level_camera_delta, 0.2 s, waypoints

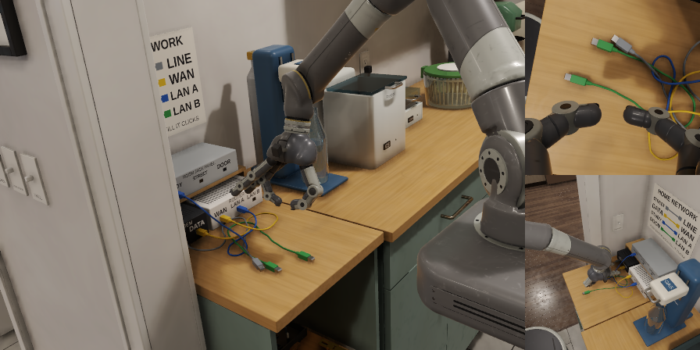R -3 551 1120, -23 94 -23, -85 -8 52, 24, tips 0 -25 158, 30 125 157, 0 22 160, -30 125 157. Base. Camera 662, -4 38 92, 99 10 0

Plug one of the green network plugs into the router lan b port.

R507502489499482500499t500500500i500500500m500501500r500501500 B500500500
